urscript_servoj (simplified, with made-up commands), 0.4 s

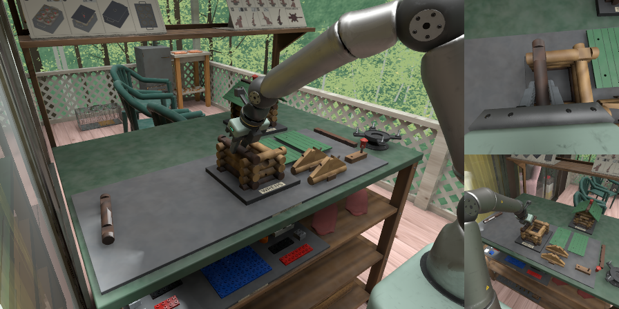R joints -49 25 -34 104 5 26 17, 607 181 128, 50 -2 -86, 0 -100 2, 26. Torso joints 473. Camera -55 643 504, 75 -50 -44, -55 -83 0
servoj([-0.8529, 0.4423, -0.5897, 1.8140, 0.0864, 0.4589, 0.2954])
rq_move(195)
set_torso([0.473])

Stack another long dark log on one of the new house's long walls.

servoj([-0.8573, 0.4460, -0.5940, 1.8099, 0.0817, 0.4678, 0.2987])
rq_move(169)
